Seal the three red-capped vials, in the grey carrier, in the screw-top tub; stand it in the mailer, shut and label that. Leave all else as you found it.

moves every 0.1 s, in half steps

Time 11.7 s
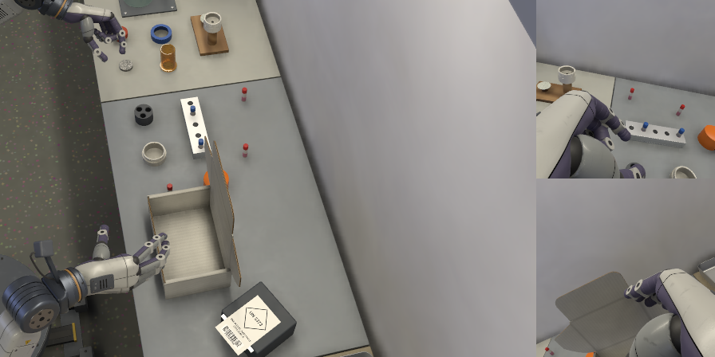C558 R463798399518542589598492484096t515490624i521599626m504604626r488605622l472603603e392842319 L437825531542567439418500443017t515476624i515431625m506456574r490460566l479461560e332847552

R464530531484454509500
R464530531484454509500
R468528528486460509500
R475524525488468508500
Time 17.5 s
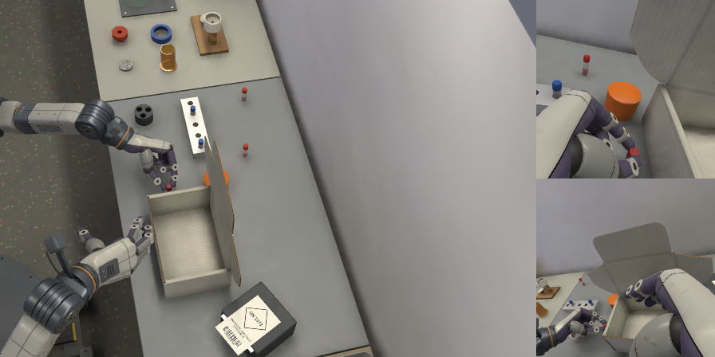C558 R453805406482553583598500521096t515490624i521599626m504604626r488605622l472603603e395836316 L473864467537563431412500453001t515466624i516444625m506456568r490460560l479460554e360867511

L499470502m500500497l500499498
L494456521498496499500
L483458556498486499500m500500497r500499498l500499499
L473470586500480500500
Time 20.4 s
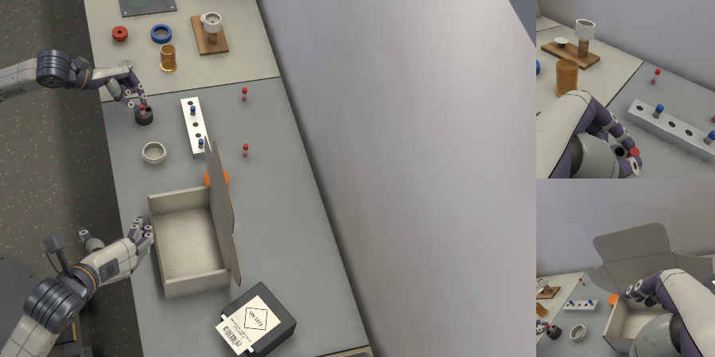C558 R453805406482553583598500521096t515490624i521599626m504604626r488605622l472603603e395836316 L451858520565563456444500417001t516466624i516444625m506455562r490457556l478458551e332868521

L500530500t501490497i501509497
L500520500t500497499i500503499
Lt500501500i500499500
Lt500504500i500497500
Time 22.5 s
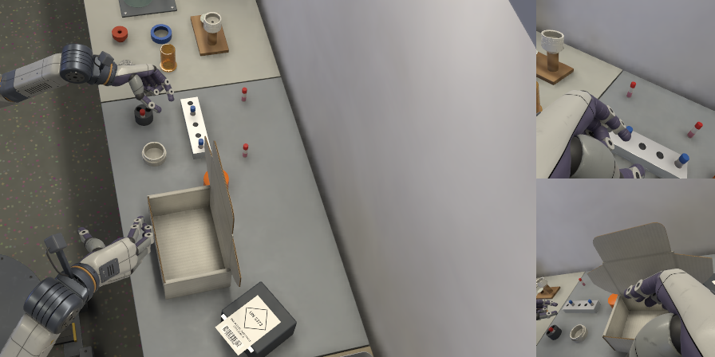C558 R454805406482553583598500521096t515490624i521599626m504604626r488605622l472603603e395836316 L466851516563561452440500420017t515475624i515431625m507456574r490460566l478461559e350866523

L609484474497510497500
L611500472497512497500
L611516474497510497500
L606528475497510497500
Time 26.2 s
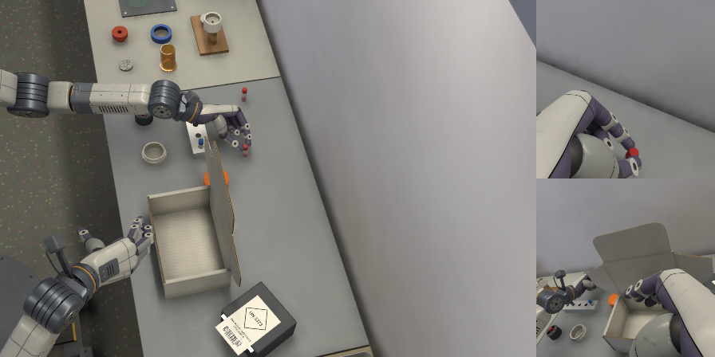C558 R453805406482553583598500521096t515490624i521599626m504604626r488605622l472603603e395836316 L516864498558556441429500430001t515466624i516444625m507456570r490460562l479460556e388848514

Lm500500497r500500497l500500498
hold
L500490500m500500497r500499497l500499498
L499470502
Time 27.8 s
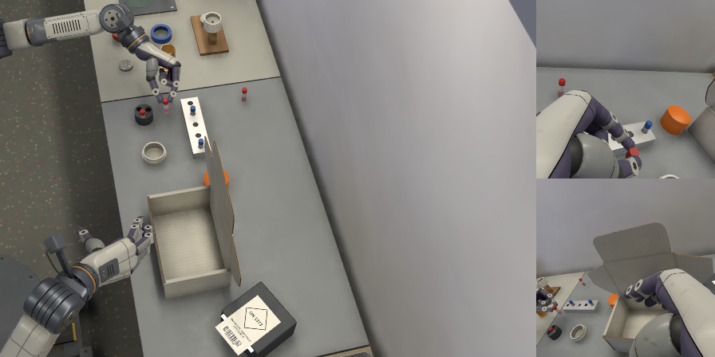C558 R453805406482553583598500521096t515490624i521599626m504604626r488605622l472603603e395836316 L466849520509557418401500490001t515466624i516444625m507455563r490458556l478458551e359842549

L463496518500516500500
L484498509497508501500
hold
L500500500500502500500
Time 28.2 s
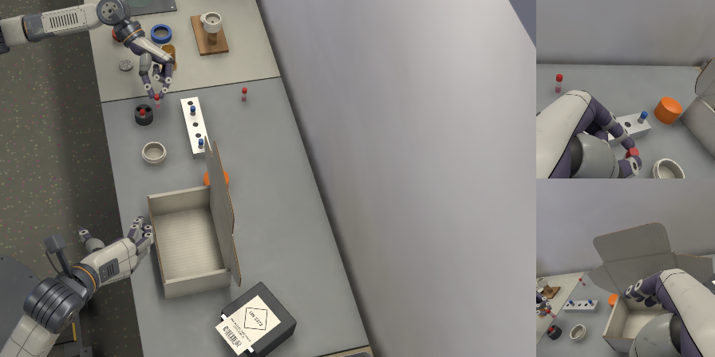C558 R454805406482553583598500521096t515490624i521599626m504604626r488605622l472603603e395836316 L463849521504556417400500495001t515466624i516444625m507455563r490458556l478458551e357842551

hold
hold
L489506506
L477514515
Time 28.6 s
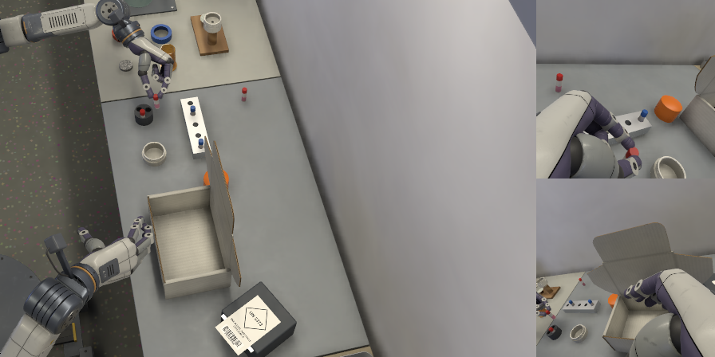C558 R454805406482553583598500521096t515490624i521599626m504604626r488605622l472603603e395836316 L461850522504557418400500496001t515466624i516444625m507455563r490458556l478458551e356842551

L469520520
L469522518
L479522511
L490520505
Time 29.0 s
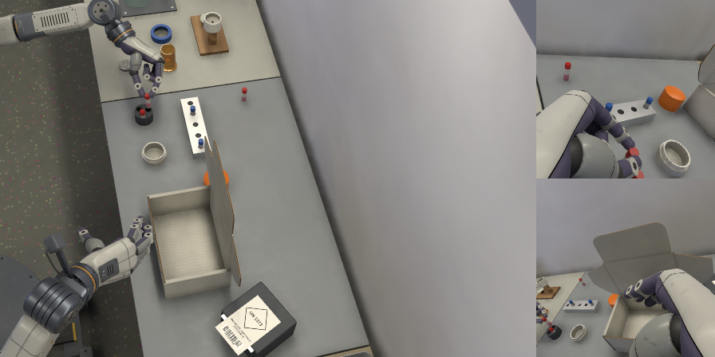C558 R453805406482553583598500521096t515490624i521599626m504604626r488605622l472603603e395836316 L456854525504557418400500495001t515466624i516444625m507455563r490458556l478458551e350843552

L497518501
L500518500
L500524500
L500528500
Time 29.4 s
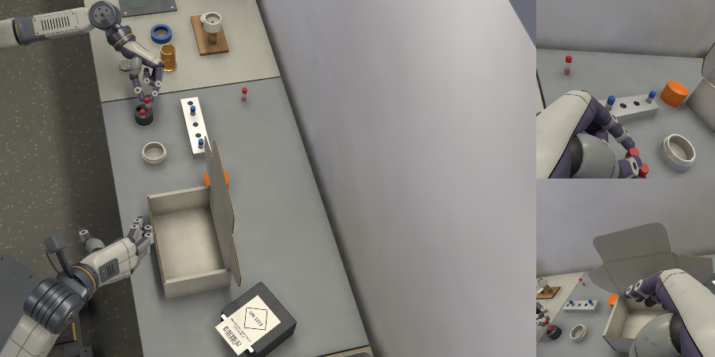C558 R453805406482553583598500521096t515490624i521599626m504604626r488605622l472603603e395836316 L456859525504557418400500496001t515466624i516444625m507455563r490458556l478458551e350844551

L500530500
L500528500t502490497i502509497
L502520501t500497499i500503499
Lt500501500i500499500
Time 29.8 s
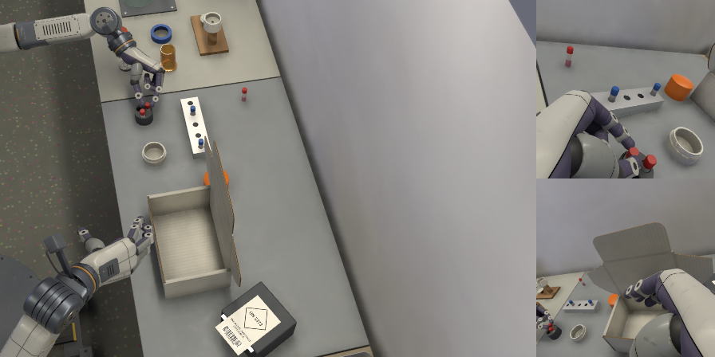C558 R453805406482553583598500521096t515490624i521599626m504604626r488605622l472603603e395836316 L456864525504556418400500496002t515466624i516443625m507455563r490458556l478458551e350846549

Lt500503500i500497500
Lt500505500i500496500
hold
Lt500502500i499496500m500500502r500501502l500501501
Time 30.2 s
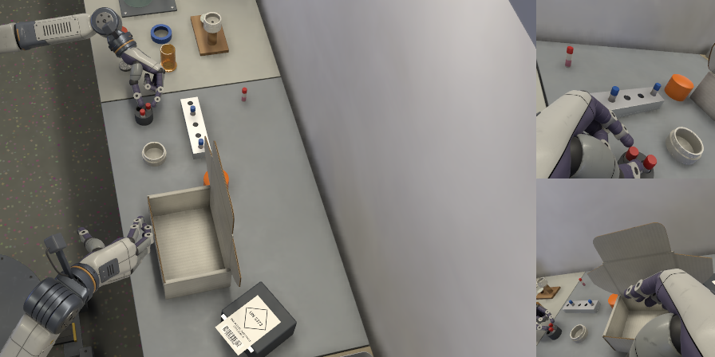C558 R453805406482553583598500521096t515490624i521599626m504604626r488605622l472603603e395836316 L456863525504557418400500496009t515471624i516439625m507455563r490458556l478458551e350846549

Li499496500m500501506r500503503l501503503
Lm500501504r500502506l500501504
Lm499501507l500501503
Lr500500503l500499504
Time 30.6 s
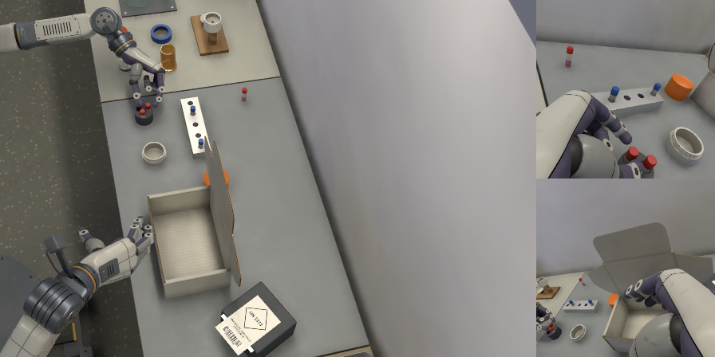C558 R453805406482553583598500521096t515490624i521599626m504604626r488605622l472603603e395836316 L456863525504557418400500496010t515471624i515436625m507456568r490460561l478460555e350846549

Lm499500505r500500502l501501504
Lm500500502r500500502l501501504
Lm500500502r500500502
L500488500r500500502
L500470500500498500500r500500502
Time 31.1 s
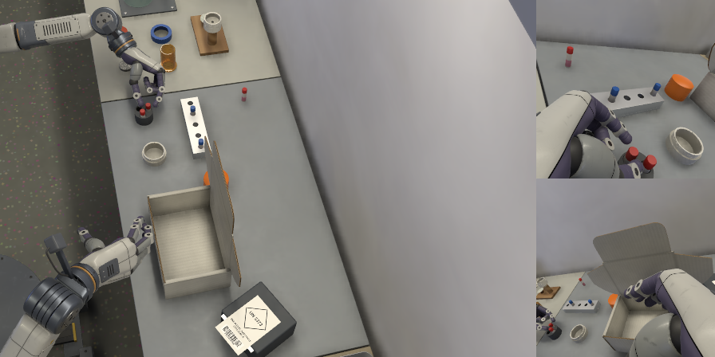C558 R453805406482553583598500521096t515490624i521599626m504604626r488605622l472603603e395836316 L456863525504557418400500496010t515471624i515435625m506457574r490460564l479461559e350846550

L515454506500490500500t500505500i500496500
L540448518500476500500
L565450532500462500500i500496500
L580460537500452500500
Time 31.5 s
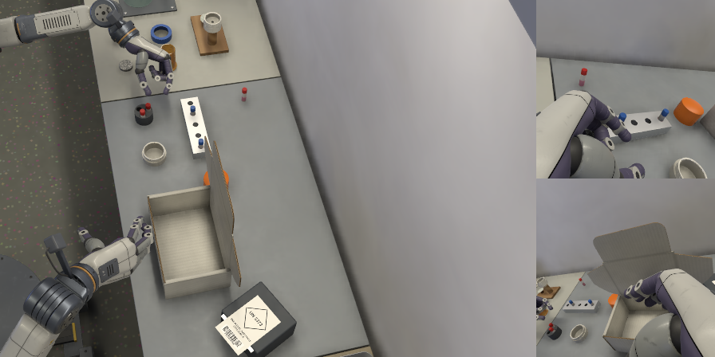C558 R453805406482553583598500521096t515490624i521599626m504604626r488605622l472603603e395836316 L464853529516557419402500480016t515475624i515432625m506456574r490460566l479461559e352843551

L588472538500448500500
L590484539498446499500
L590498539498446499500
L591514537500446500500
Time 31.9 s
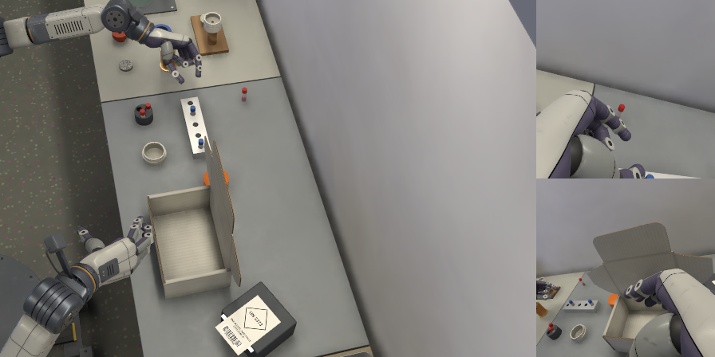C558 R453805406482553583598500521096t515490624i521599626m504604626r488605622l472603603e395836316 L481849536541556428413500450017t515476624i515431625m506456574r490460566l479461559e361842549

L589528537500446500500
L588538534501448498500
L573536528503456499500
L557528520502466501500
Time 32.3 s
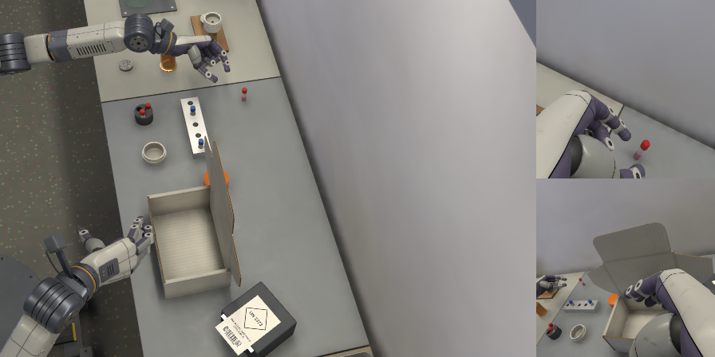C558 R454805406482553583598500521096t515490624i521599626m504604626r488605622l472603603e395836316 L501855545566556449439500421017t515476624i515431625m506456574r490460566l479461559e373844539

L534520513500478500500
L515510506500490500500
hold
hold
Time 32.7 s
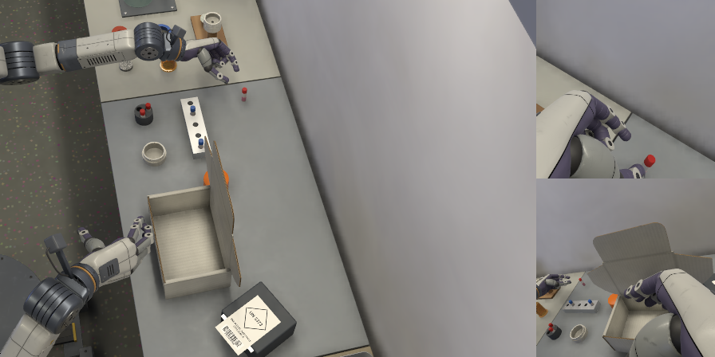C558 R453805406482553583598500521096t515490624i521599626m504604626r488605622l472603603e395836316 L506857547570556456446500416017t515476624i515431625m506456574r490460566l479461559e378845535

hold
L509510493
L520518486
L529524479
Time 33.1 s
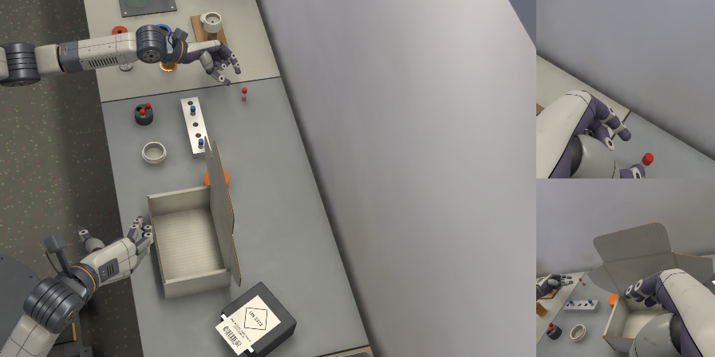C558 R453805406482553583598500521096t515490624i521599626m504604626r488605622l472603603e395836316 L508859546570556456446500416017t515476624i515431625m506456574r490460566l479461559e379845533

L534526479
L531526482
L525520484
L514510491
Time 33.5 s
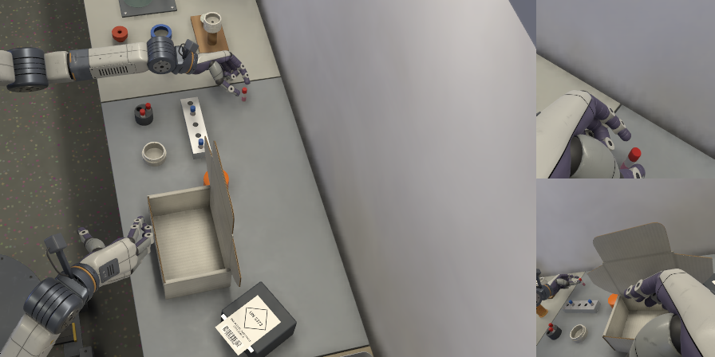C558 R454805406482553583598500521096t515490624i521599626m504604626r488605622l472603603e395836316 L513863542570556456446500416017t515476624i515431625m506456574r490460566l479461559e385843528

hold
hold
Lt500496500i500505500
hold
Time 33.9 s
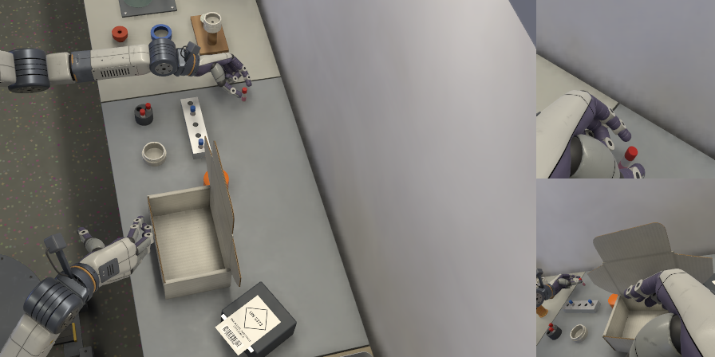C558 R453805406482553583598500521096t515490624i521599626m504604626r488605622l472603603e395836316 L514864541570556456446500416014t515474624i515433625m506456574r490460566l479461559e386843528

Lt500496500
Lt500497500i500505500
Lt500497500i500505500
Lt500497500i500505500
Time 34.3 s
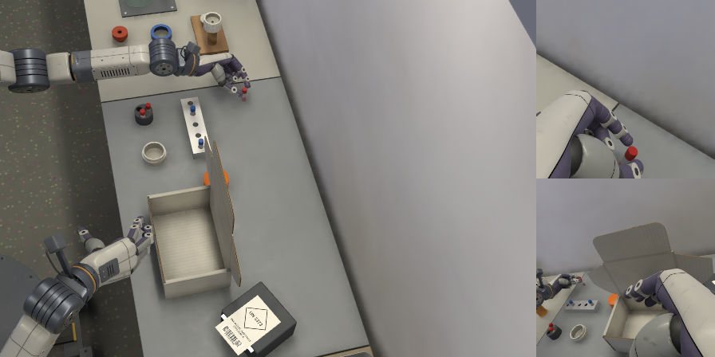C558 R453805406482553583598500521096t515490624i521599626m504604626r488605622l472603603e395836316 L514864541570556456446500416007t515470624i516439626m506456574r490460566l479461559e386843528

Lt500497500i501505500
Lt500497500i501505500
Lt500497500i501505500
Lt499502500i500506500
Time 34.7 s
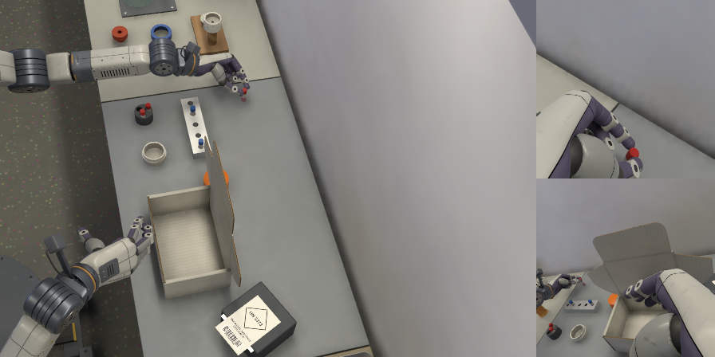C558 R453805406482553583598500521096t515490624i521599626m504604626r488605622l472603603e395836316 L514864541570556456446500416003t515468624i516443626m506456574r490460566l479461559e386843528

Lt500496499i500505498
Lt500491497i501509496m500500497r500499498l500499498
Lt501485496i502510495r500500497l501500497
Lm500500497l501500497
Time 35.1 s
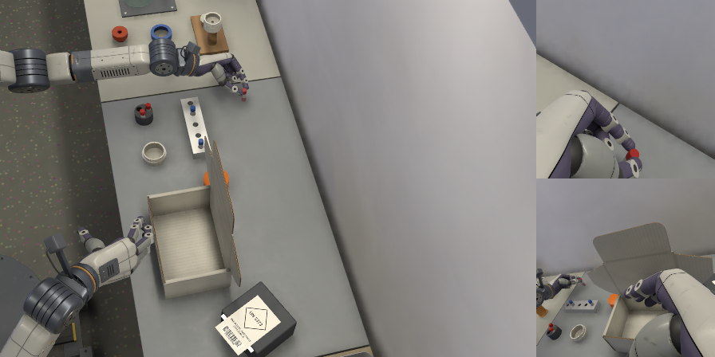C558 R453805406482553583598500521096t515490624i521599626m504604626r488605622l472603603e395836316 L514864541570556456446500416001t515467624i516445625m506456571r490460563l479461557e386843528

Lt502486496i502511496m500500497r500500497l501500497
Lm500500497r500500497
Li502513495m500500497l500500498
Lm500500497r500500497l500500498
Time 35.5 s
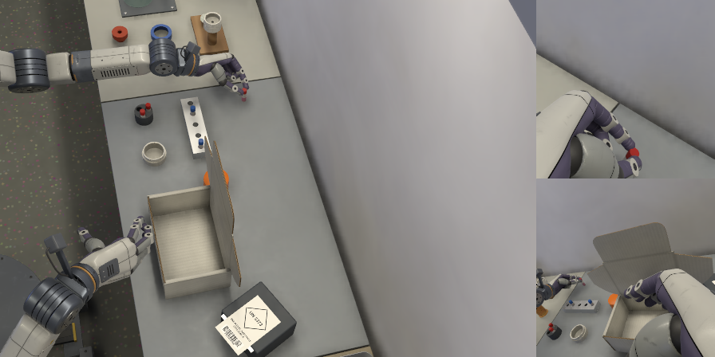C558 R453805406482553583598500521096t515490624i521599626m504604626r488605622l472603603e395836316 L514864541570556456446500416001t515467624i516445625m506456568r491460560l479461554e386843528

L500490500m500500497l500500498
L498470499m500500497r500499497l500499498
L478456496m500500497e478508519
L444458489e447530527
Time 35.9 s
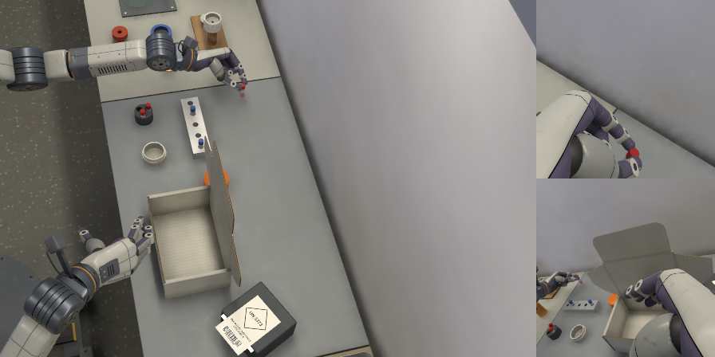C558 R454806406482553583598500521096t515490624i521599626m504604626r488605622l472603603e395836316 L512858541570556456447500415001t515467624i516445625m506456565r491459557l479460552e384843529

L412470483500498500500m500499498r499499499l500499499e420546529
L395478479
L389484476
L387486476r500499499l500499499
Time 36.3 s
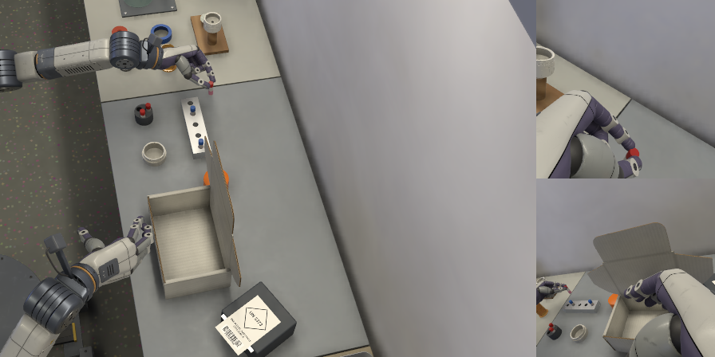C558 R453805406482553583598500521096t515490624i521599626m504604626r488605622l472603603e395836316 L490854537571556457448501415002t515467624i516445625m506455563r490459557l478459551e366853534

L389486476
L386486477e400518521
R500500500 L388488478e402512520
L393488478e404506516
